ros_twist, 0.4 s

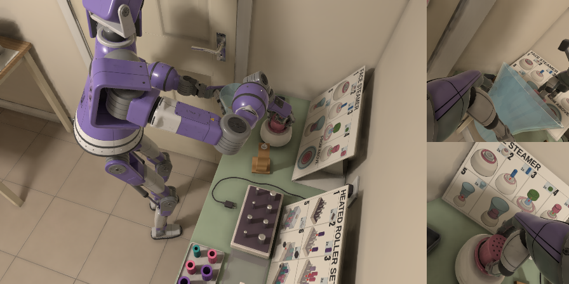R 550 -119 102, 1 1 -100, 85 -53 0, 50, tips 16 14 124, 24 79 125, 6 79 125, -10 41 57. L 410 36 62, 41 -87 -28, -90 -43 0, 92, tips 15 8 124, 21 -102 125, 4 -96 126, -12 -95 121. Base. Camera 119 -864 1156, 12 56 -82, 97 -25 -2

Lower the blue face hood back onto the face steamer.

right_twist: {linear: {x: -0.001, y: 0.000, z: -0.001}, angular: {x: -0.01, y: 0.01, z: -0.90}}
right_gripper: {position: 0.035}
right_thumb: {thumb_x: 0.000, thumb_y: 0.018, thumb_z: -0.005}
right_index: {index_x: 0.001, index_y: -0.010, index_z: -0.003}
right_middle: {middle_x: 0.000, middle_y: -0.007, middle_z: -0.005}
right_ring: {ring_x: 0.000, ring_y: 0.000, ring_z: 0.000}
left_twist: {linear: {x: 0.000, y: 0.000, z: 0.000}, angular: {x: 0.00, y: 0.00, z: 0.00}}
left_gripper: {position: 0.077}
left_thumb: {thumb_x: 0.000, thumb_y: 0.000, thumb_z: 0.000}
left_index: {index_x: 0.000, index_y: 0.000, index_z: 0.000}
left_middle: {middle_x: 0.000, middle_y: 0.000, middle_z: 0.000}
left_ring: {ring_x: 0.000, ring_y: 0.000, ring_z: 0.000}
cmd_vel: {linear: {x: 0.000, y: 0.000}, angular: {z: 0.000}}
